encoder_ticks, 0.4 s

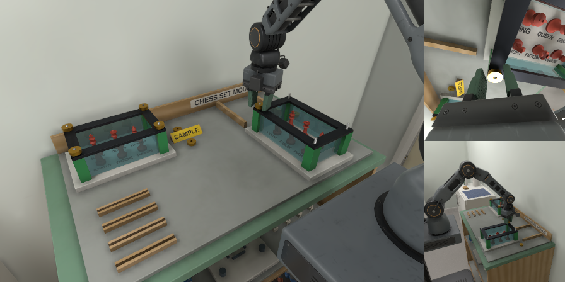R joints 8 40 95 1 45 57, 545 -64 122, 0 1 -100, -91 -40 0, 34. Torso joints 523. Base. Camera 11 418 495, 70 -41 -58, -52 -85 -1
2137,2503,3134,2061,2559,2701,34,523,0,0,2048

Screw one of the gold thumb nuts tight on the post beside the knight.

2137,2503,3135,2057,2557,2121,34,523,0,0,2048
